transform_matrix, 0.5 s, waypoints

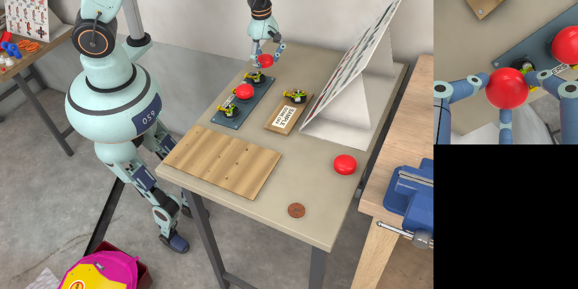R 378 279 86, 1 0 -100, -92 -39 -1, 52, tips 0 -32 146, 31 18 146, -30 17 146. Base. Camera 820 -603 744, -44 54 -72, 86 49 -16
matrix: 0.386 -0.922 0.010 0.378 -0.922 -0.386 0.004 0.279 0.000 -0.011 -1.000 0.086; gripper: 0.052; thumb: 0.000 -0.032 0.146; index: 0.031 0.018 0.146; middle: -0.030 0.017 0.146
base: 0.000 0.000 0.000

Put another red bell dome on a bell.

matrix: 0.490 -0.872 -0.003 0.358 -0.872 -0.490 0.000 0.257 -0.002 0.003 -1.000 0.068; gripper: 0.037; thumb: 0.000 -0.022 0.143; index: 0.016 0.009 0.142; middle: -0.016 0.009 0.142
